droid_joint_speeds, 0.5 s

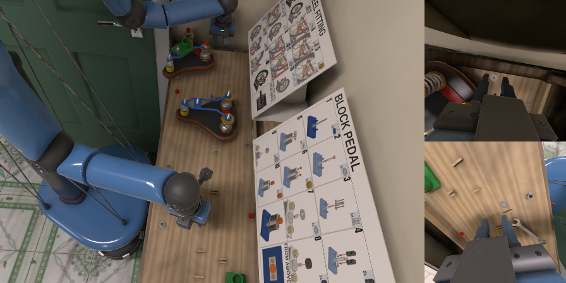R joints 17 1 104 5 -97 90, 459 -309 77, 16 5 -99, -95 29 -14, 30. L joints 19 17 81 -14 -92 69, 514 427 65, 0 26 -97, 100 0 0, 30. Torso joints 789. Base. Camera 432 -544 865, 7 52 -85, 99 3 11

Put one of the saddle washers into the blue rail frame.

[-0.03, 0.04, -0.12, -0.15, -0.14, -0.19, 0.68, 0.00, 0.00, 0.00, 0.00, 0.00, 0.00, 0.69, 0.000, 0.000, 0.000, 0.000]
